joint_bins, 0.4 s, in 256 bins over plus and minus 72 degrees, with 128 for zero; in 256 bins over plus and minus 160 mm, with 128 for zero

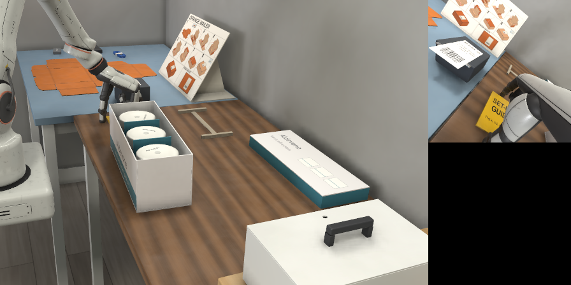R joints -57 29 107 -70 41 93, 476 463 20, 1 1 -100, 100 3 1, 80, tips 22 -3 178, 22 135 179, 9 62 97, -14 58 86, -31 57 78. Torso joints 472. Base. Camera 116 -1153 655, 37 84 -41, 92 -38 5

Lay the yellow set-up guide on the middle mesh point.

123 117 147 121 128 142 149 128 128 128 128 128 128 128 128 128 128 128 128 128 128 128 128 128 128 128
